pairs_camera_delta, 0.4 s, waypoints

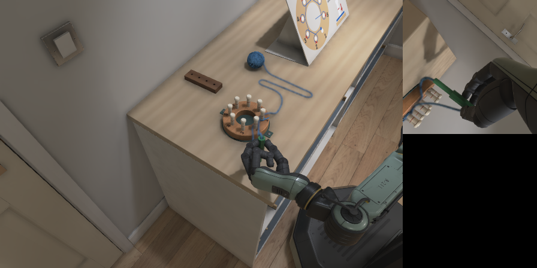R 158 34 742, -7 -78 62, -98 17 10, 12, tips 19 40 148, 31 72 149, 8 70 150, -13 51 68. Base. Camera 1539, -9 -61 -79

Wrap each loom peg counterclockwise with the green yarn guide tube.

position x=+45 y=-66 z=+44 rotation rx=+0.0 ry=+0.1 rz=+0.2 grip=-12 thumb thumb_x=+1 thumb_y=+17 thumb_z=-5 index index_x=-1 index_y=-7 index_z=-2 middle middle_x=-1 middle_y=-9 middle_z=-4 ring ring_x=+0 ring_y=-1 ring_z=+0
